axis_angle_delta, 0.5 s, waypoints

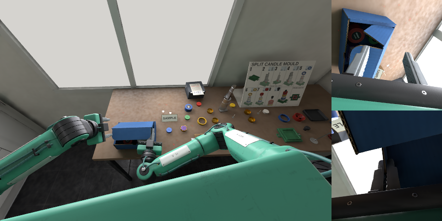R 464 -13 110, 97 -23 -9, 24 97 8, 2. L 478 182 191, 52 -19 -83, 85 1 53, 60. Base. Head -12 52. Camera 127 -13 708, 60 -13 -79, -21 -98 0

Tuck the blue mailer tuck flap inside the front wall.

right position: 0.1 -0.1 -0.2; rotation: -0.09 0.96 0.25 0.6; gripper: 0.3
left position: 0.0 -6.5 -1.8; rotation: 0.81 0.28 -0.52 11.7
base: 0.0 0.0 0.0
head: 0.1 0.0
